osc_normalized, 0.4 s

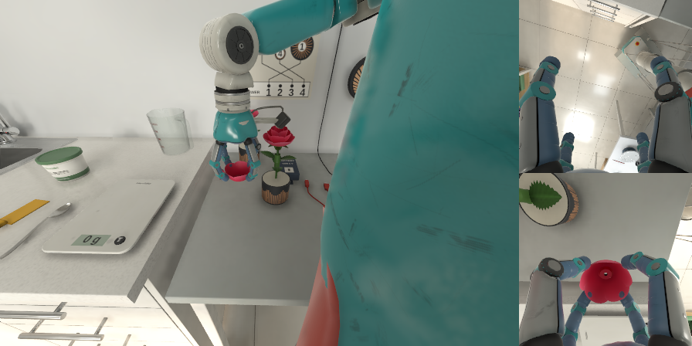R 318 -323 1017, 0 0 -100, 26 96 0, 53, tips 0 -32 123, 34 0 123, 0 34 123, -34 0 123. L 412 214 1366, 0 0 -100, 0 -100 0, 126, tips 0 73 123, 73 0 123, 0 -73 123, -73 0 123. Base. Head -59 34. Camera 121 -76 1221, 42 -71 -56, -86 -51 0

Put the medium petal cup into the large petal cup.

[0.415, -0.247, 0.349, 0.000, 0.000, 0.000, 0.40, 0.000, 0.000, 0.000, 0.000, 0.000, 0.000, 0.000, 0.000, 0.000, 0.000, 0.000, 0.000, 0.000, 0.000, 0.000, 0.000, 0.000, 0.000, -1.00, 0.000, 0.000, 0.000, 0.000, 0.000, 0.000, 0.000, 0.000, 0.000, 0.000, 0.000, 0.000, 0.000, 0.000, 0.000, 0.000, 0.000]
